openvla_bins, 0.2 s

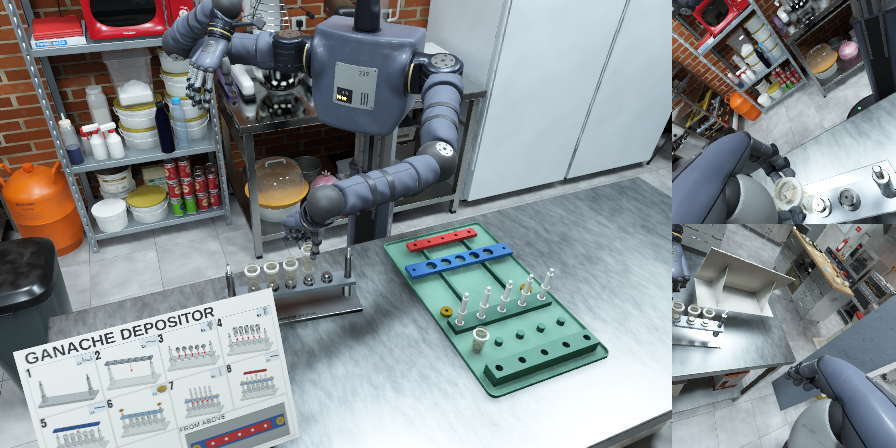R -300 -323 1262, -2 80 60, -40 55 -74, 96, tips 15 -12 123, 21 106 124, 4 106 125, -13 107 122, -28 104 102. L -63 56 1138, -2 79 61, 49 54 -68, 27, tips 15 -24 124, 24 -66 126, 6 -67 125, -10 -43 56, -22 -42 51. Base. Camera 914, 2 -80 -60

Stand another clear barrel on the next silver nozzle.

128 128 128 128 128 128 255 128 128 128 128 128 128 128 128 128 128 128 128 128 128 128 128 130 130 128 128 128 33 128 128 128 128 128 128 128 128 128 128 128 128 128 128 128 128 128 128
